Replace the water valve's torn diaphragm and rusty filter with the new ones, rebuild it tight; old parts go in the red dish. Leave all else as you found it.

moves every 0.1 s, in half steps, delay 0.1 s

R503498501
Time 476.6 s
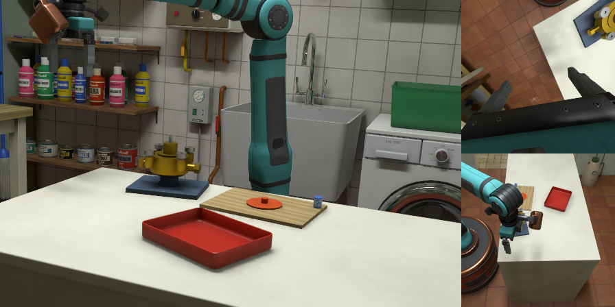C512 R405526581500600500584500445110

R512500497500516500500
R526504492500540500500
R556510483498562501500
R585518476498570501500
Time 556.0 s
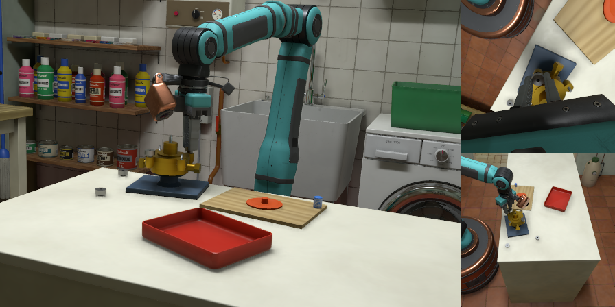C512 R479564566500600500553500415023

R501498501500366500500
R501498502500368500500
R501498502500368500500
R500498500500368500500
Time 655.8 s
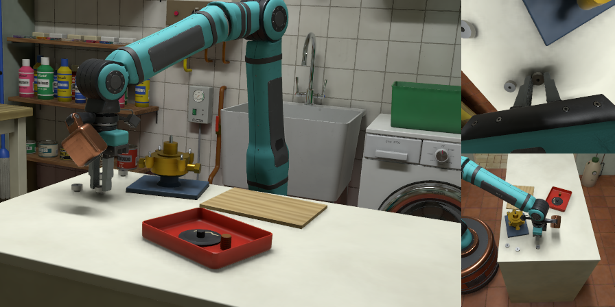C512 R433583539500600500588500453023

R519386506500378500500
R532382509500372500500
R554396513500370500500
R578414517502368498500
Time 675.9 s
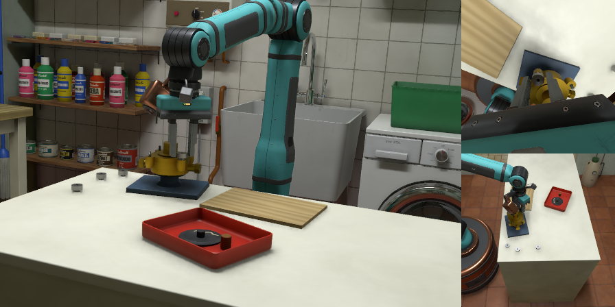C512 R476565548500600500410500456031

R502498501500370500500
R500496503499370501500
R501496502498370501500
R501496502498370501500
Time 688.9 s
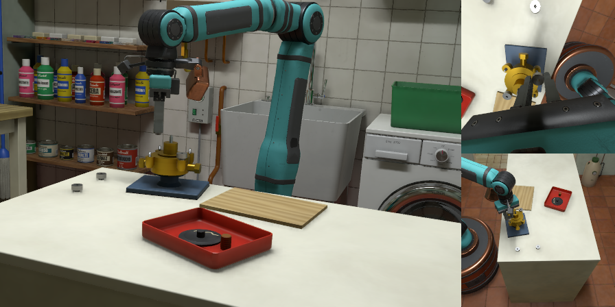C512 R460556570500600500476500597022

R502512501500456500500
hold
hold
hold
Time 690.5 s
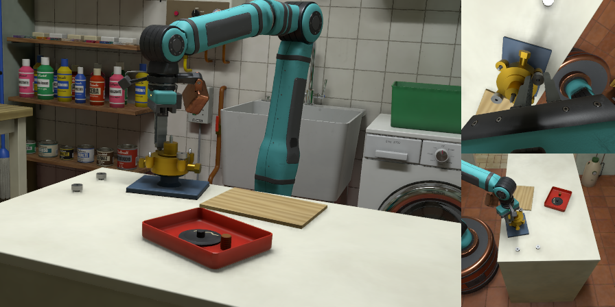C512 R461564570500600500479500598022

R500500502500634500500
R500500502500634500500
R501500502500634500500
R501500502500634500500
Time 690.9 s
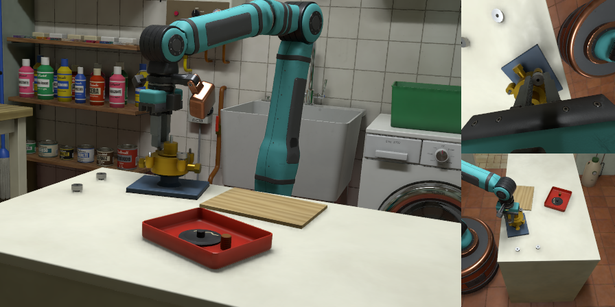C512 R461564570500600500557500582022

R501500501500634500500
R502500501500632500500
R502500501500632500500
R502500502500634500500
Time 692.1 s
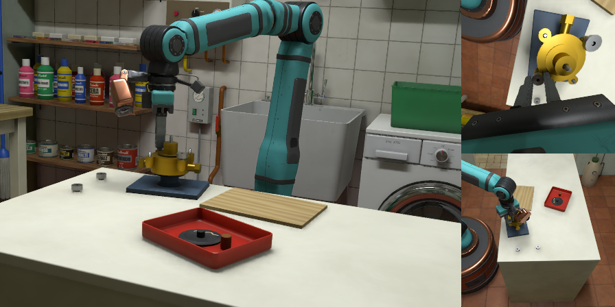C512 R461564570500600500509500400022

R502500502500632500500
R501500502500632500500
R501500502500634500500
R501500502500634500500
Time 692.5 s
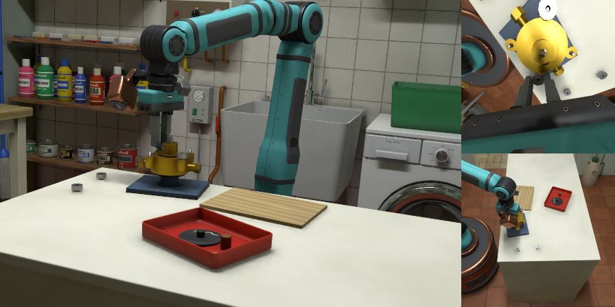C512 R461564570500600500442500419022

R502500501500634500500
R502500501500634500500
R502500500500634500500
R502500502500614500500
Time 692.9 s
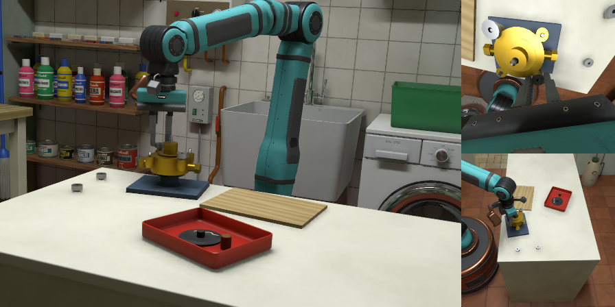C512 R461564570500600500400500497022

R500500502500570500500
hold
R501500502
R501500502500502500500
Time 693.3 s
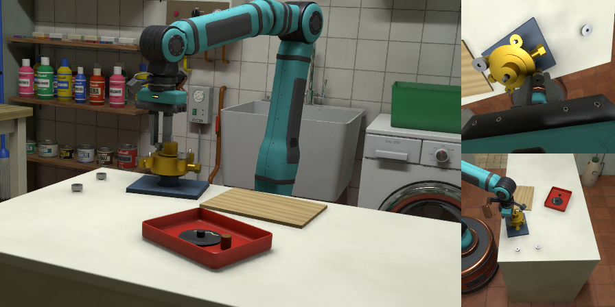C512 R461564570500600500411500546022

hold
hold
R501498502500500500500
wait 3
R501498502500456500510
R501500502500410500508
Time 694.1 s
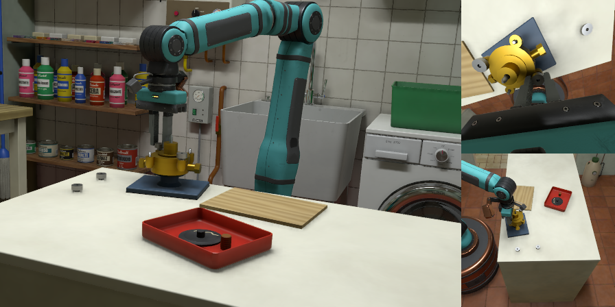C512 R461564570500600500411500546022

R501500502500374500500
R500498502500368500500
R502498502500368500500
R502496500500368500500
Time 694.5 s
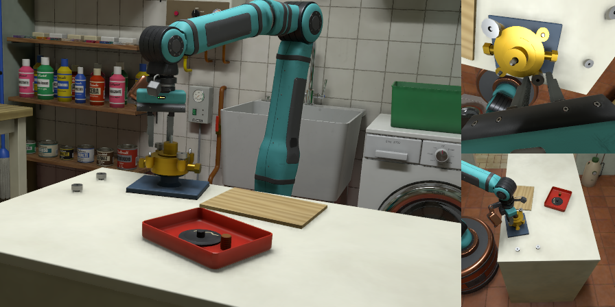C512 R461564570500600500403501475030

R502498501499368502500
R502496501499368502500
R501498501499368501500
R501498502500368500500
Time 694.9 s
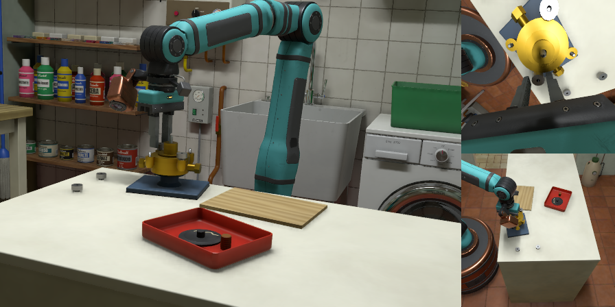C512 R461564570500600500452500412030

R501498502500368500500
R500498502500368500500
R500498502498366500500
R500498502498366500500
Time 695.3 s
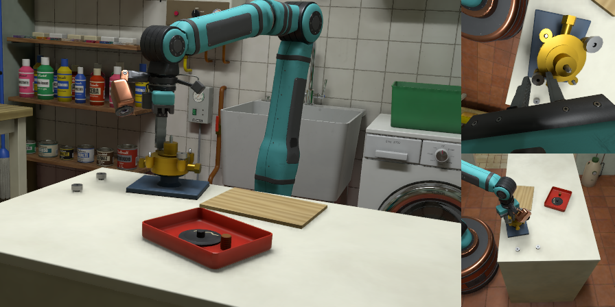C512 R461564570499600500531501405030

R502498501498368499500
R502498501500368500500
R501498501500368500500
R501498502500368500500
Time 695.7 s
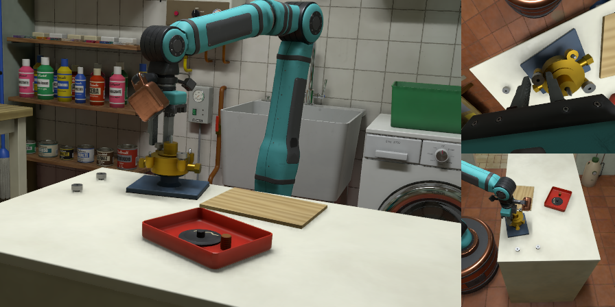C512 R461564570500600500591500458030

R501498502500368500500
R502498500500368500500
R502498500500368500500
R502498501501368498500
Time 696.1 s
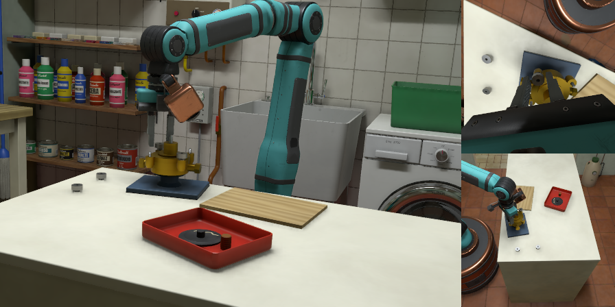C512 R461564570500600499593501537030

R501498503501368498500
R500498503500368500500
R501498502500368500500
R501498502500368500500
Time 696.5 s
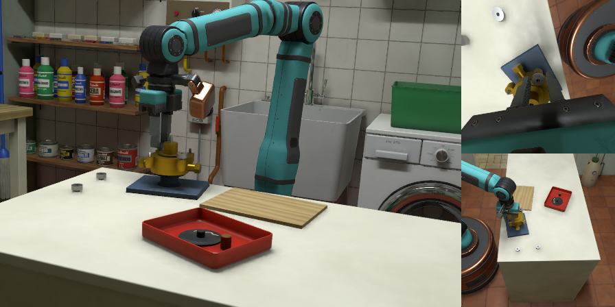C512 R461564570500600499537500593030

R500498500500368500500
R500498500500368500500
R502498502500388500500
R501498503502430501500
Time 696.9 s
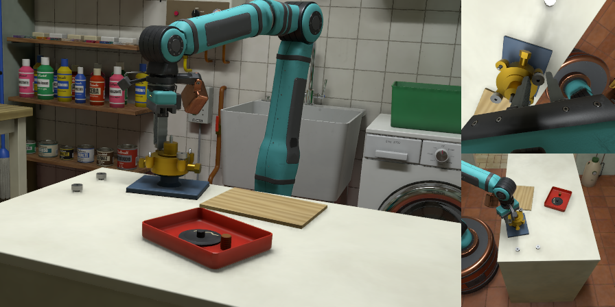C512 R461564570501600500467501594030

hold
hold
hold
R502498501499546502470
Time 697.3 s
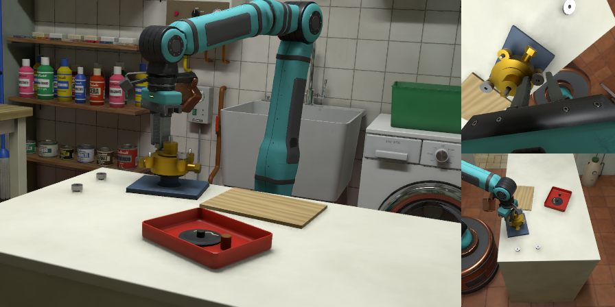C512 R461564570500600501440500580030

R502498501499590502500
R502498501500626500500
R502498501500632500500
R502498500500632500500
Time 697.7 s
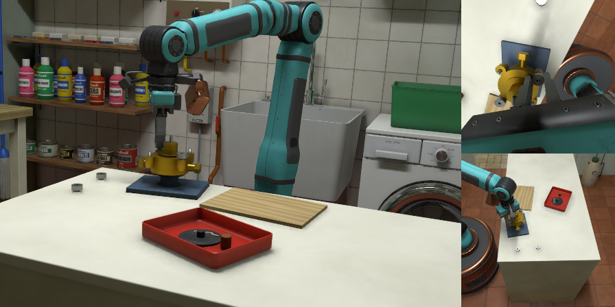C512 R461564570500600500489500599023

R502498502500632500500
R502498502500632500500
R503498501500634500500
R501498502500632500500
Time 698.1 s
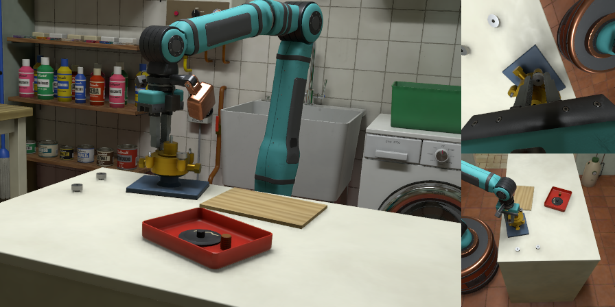C512 R461564570500600500556500583023

R501498501500632500500
R502498501500632500500
R502498501500632500500
R502498500500632500500
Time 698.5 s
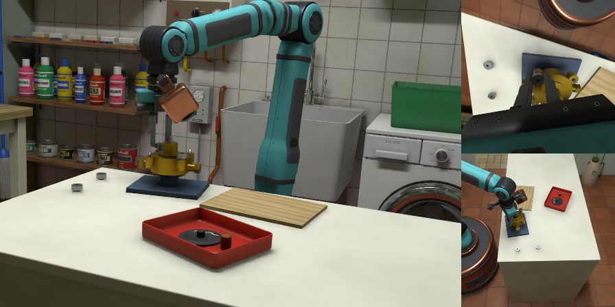C512 R461564570500600500600500505023

R502498500500632500500
R500498500500634500500
R501498502500634500500
R501498502500632500500
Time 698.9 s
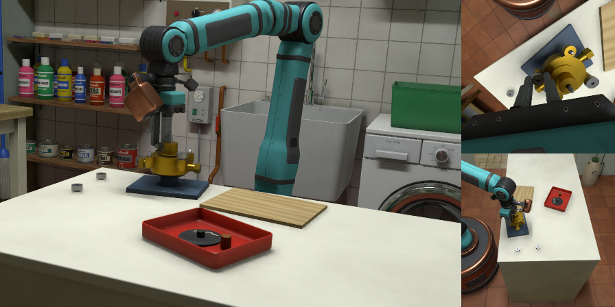C512 R461564570500600500572500431023

R502498501500632500500
R502498501500632500500
R502498501500632500500
R500498502500632500500
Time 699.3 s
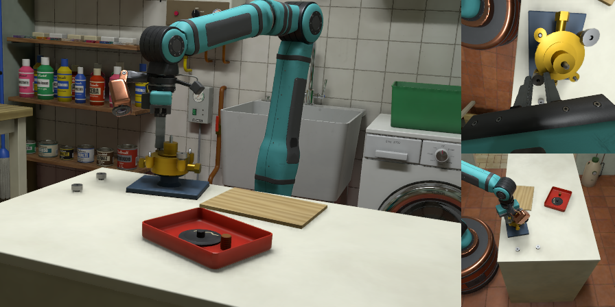C512 R461564570500600500499500400023

R500498502500632500500
R501498502500632500500
R501498502500632500500
R501498501500632500500
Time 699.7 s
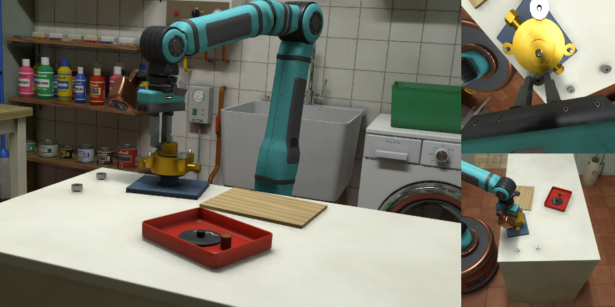C512 R461564570500600500434500425023

R502498501500634500500
R502498501500634500500
R501498502500632500500
R502498502502612500500
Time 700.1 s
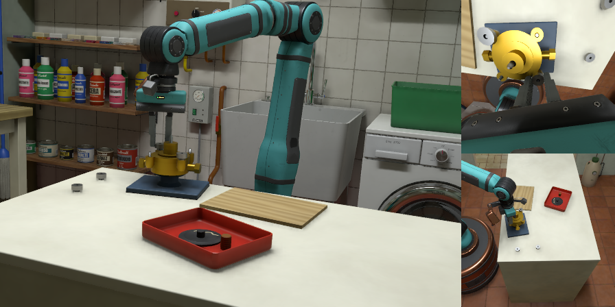C512 R461564570500600500400500508023

R500498502502568500500
R501498502502528499500
hold
hold
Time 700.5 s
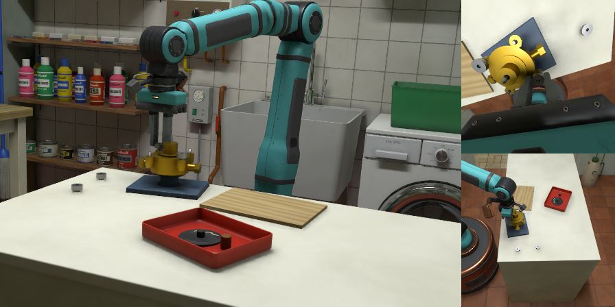C512 R461564570500600500411500546023

R501498502500456500510
R501498502500410500508
R501498502500374500500
R502498501500368500500
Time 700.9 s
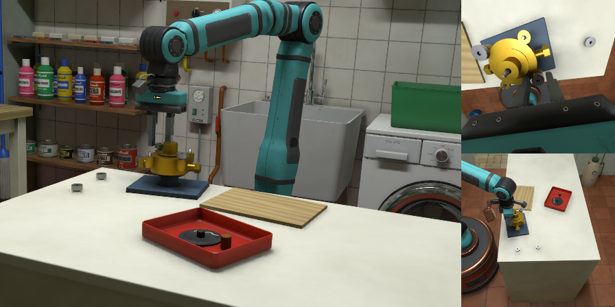C512 R461564570500600500401500516031

R502498502500368500500
R502498500500368500500
R502498501500368500500
R502498501500368500500
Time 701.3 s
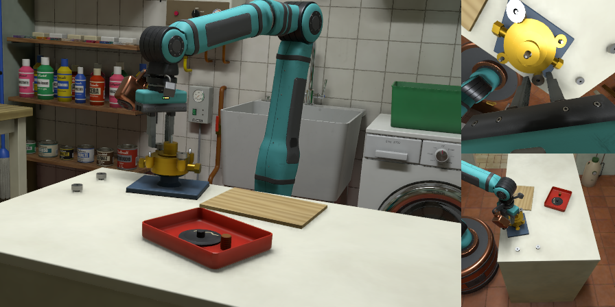C512 R461564570500600501421500439031

R501496501499368501500
R501496502498368501500
R501498502498366501500
R500498502500366500500
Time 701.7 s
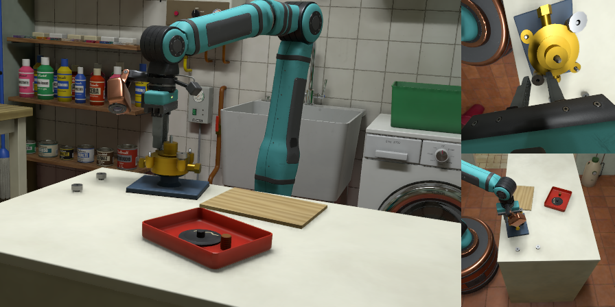C512 R461564570500600500491500400031

R500498502500368500500
R502498502500368500500
R501498503498368499500
R502498501498368499500
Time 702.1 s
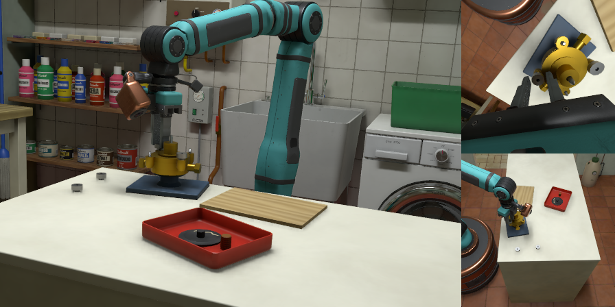C512 R461564570499600500566501425031

R500498500500368500500
R500498500500368500500
R501498502500368500500
R502498502500368498500
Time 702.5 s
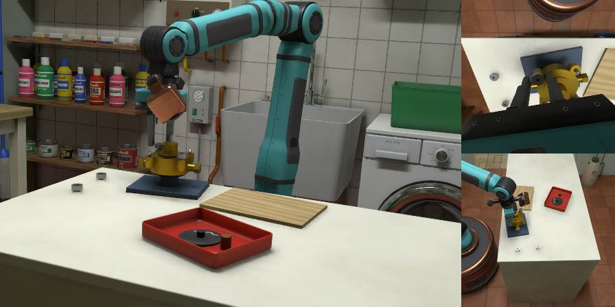C512 R461564570500600500600500497031

R502498502500368500500
R502498501500368500500
R502498501500368500500
R502498501500368500500
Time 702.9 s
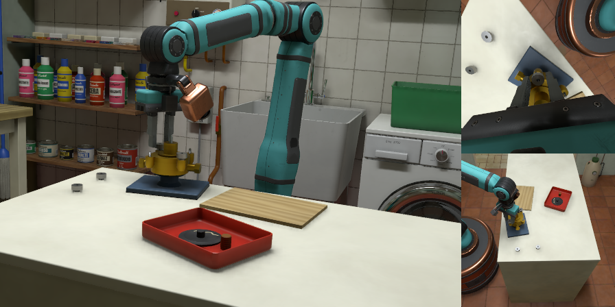C512 R461564570500600500578500563031

R501498502500368500500
R501498502500368500500
R501498502502368499500
R500498502502368500500
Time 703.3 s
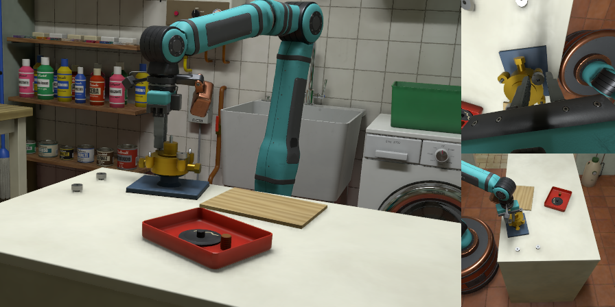C512 R461564570500600499497501600031

R500498502500388500500
R502498501500430500500
R502498501
hold
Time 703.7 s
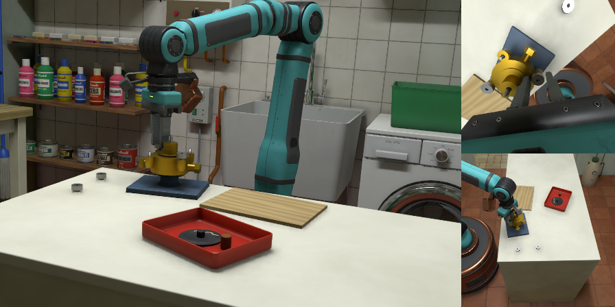C512 R461564570501600500442501581031

hold
R502498501500546500469
R502498501500590500500
R502498501500626500500
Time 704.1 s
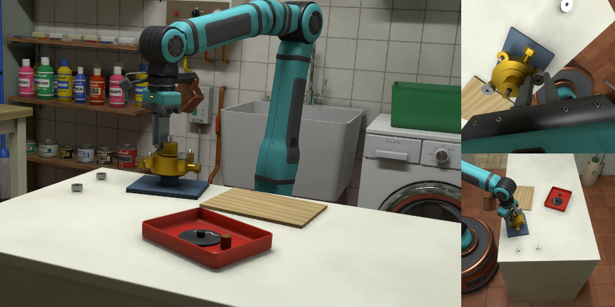C512 R461564570501600500451500587022

R502498501500632500500
R502498502500632500500
R502498502500632500500
R500498502500632500500
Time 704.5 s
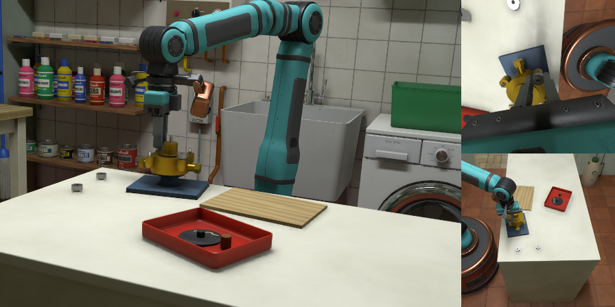C512 R461564570501600500529500596021

R501498502500634500500
R501498502500632500500
R501498501500632500500
R502498501500632500500
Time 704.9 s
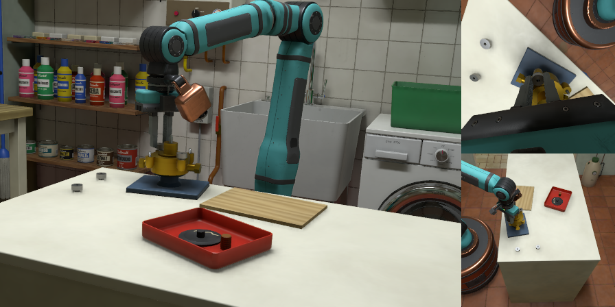C512 R461564570500600499590500544021

R502498501500632500500
R502498500500632500500
R500498502500632500500
R500498502500634500500
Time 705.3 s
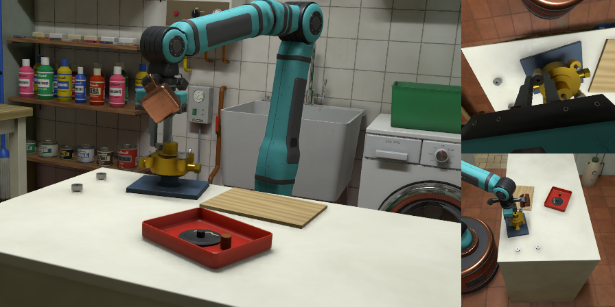C512 R461564570500600499594500465021

R501498502500634500500
R501498502500632500500
R502498501500632500500
R502498501500632500500
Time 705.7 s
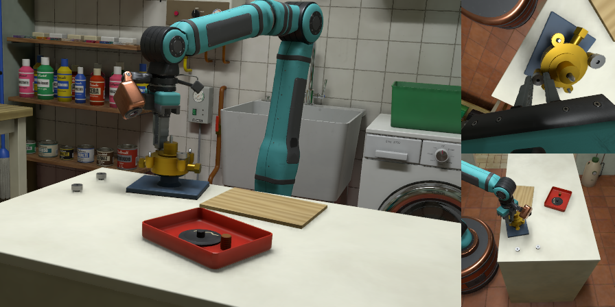C512 R461564570499600500548500412021

R502498501500632500500
R500498502500632500500
R500498502500632500500
R501498502500632500500
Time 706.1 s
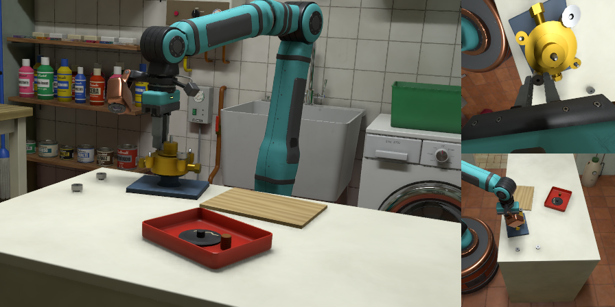C512 R461564570500600500459500409021

R501498502500632500500
R501498502500632500500
R502498501500634500500
R502498501500634500500
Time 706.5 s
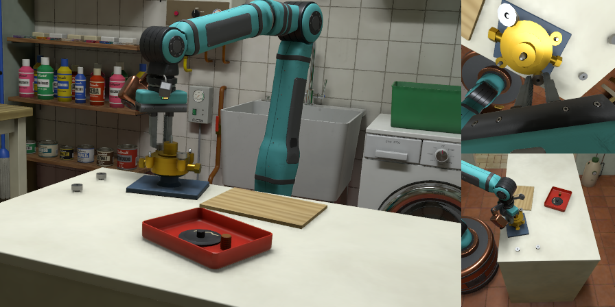C512 R461564570500600501409500457021

R501498502500632500500
R500498502500612500500
R500498502500568500500
R501498502500528500500
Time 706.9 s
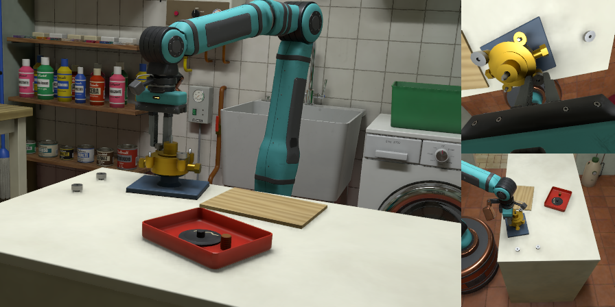C512 R461564570500600500409500541021

hold
hold
R501498502500456500510
R501498502500410500500
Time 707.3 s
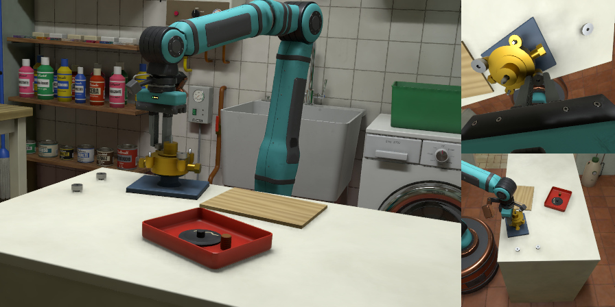C512 R461564570500600500411500546021

R501498502500376500500
R500498502500368500500
R502498502498368500500
R502498500498368500500
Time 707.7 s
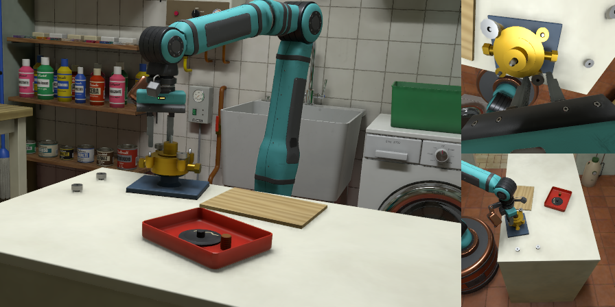C512 R461564570500600501403501475031

R502498501499368502500
R502498501499368502500
R501498501499368501500
R501498502500370500500
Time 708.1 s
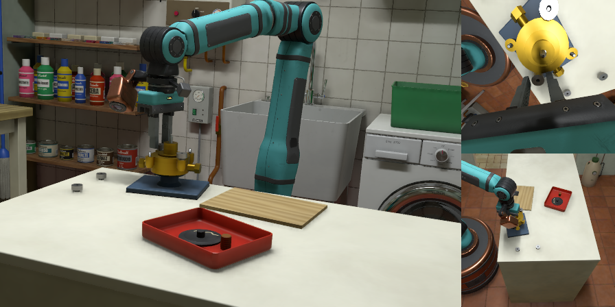C512 R461564570500600500452500413031

R501498502500368500500
R500498502500368500500
R500498502498368500500
R502498502498370500500
